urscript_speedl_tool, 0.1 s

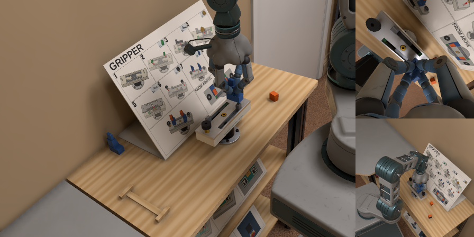R 63 576 803, 1 100 4, 62 -4 78, 10, tips 0 -13 156, 19 0 157, 0 16 157, -16 0 157. Base. Camera 722, -9 64 77, 99 14 0

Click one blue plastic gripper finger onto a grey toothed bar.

speedl(in_tool([0.001, -0.007, 0.010, 0.00, 0.00, 0.00]), a=5)
rq_move(255)
set_thumb([0.000, 0.000, 0.000])
set_index([0.000, 0.000, 0.000])
set_middle([0.000, 0.000, 0.000])
set_ring([0.000, 0.000, 0.000])
set_base([0.000, 0.000, 0.00])
